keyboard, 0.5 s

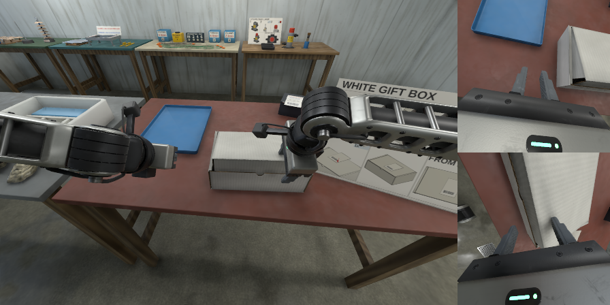R 146 320 303, 2 93 37, 4 -37 93, 69. L -162 304 318, 7 72 69, 99 2 -12, 26. Base. Head 3 42. Camera 441, 0 67 74, 100 0 0

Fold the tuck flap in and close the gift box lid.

R> f30 s6 i1 x1
